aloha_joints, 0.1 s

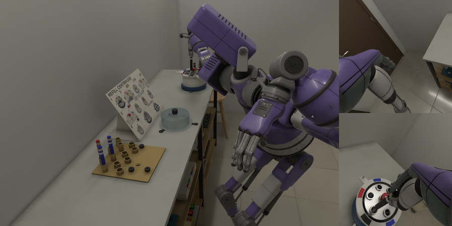R joints -16 73 128 52 3 -94 13, -23 -840 262, 0 0 -100, -33 -95 0, 9, tips 15 35 124, 23 60 125, 7 59 125, -10 43 55. L joints 138 97 -56 129 90 -108 49, 330 400 340, 0 0 -100, -92 -39 0, 96, tips 15 12 123, 21 -106 124, 4 -106 125, -13 -107 122. Torso joints 369. Base. Camera 661 844 731, -25 -86 -45, -95 31 -7
[2.406, 1.695, -0.980, 2.250, 1.575, -1.892, 0.860, 1.00, 0.015, 0.012, 0.123, 0.021, -0.106, 0.124, 0.004, -0.106, 0.125, -0.013, -0.107, 0.122, -0.284, 1.266, 2.229, 0.914, 0.058, -1.636, 0.226, 0.10, 0.015, 0.035, 0.124, 0.023, 0.060, 0.125, 0.007, 0.059, 0.125, -0.010, 0.043, 0.055, 0.369, 0.000, 0.000, 0.000]

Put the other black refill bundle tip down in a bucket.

[2.406, 1.695, -0.980, 2.250, 1.575, -1.892, 0.860, 1.00, 0.015, 0.012, 0.123, 0.021, -0.106, 0.124, 0.004, -0.106, 0.125, -0.013, -0.107, 0.122, -0.265, 1.246, 2.194, 0.934, 0.075, -1.636, 0.235, 0.00, 0.016, 0.051, 0.119, 0.022, 0.051, 0.122, 0.006, 0.051, 0.122, -0.010, 0.043, 0.056, 0.369, 0.000, 0.000, 0.000]
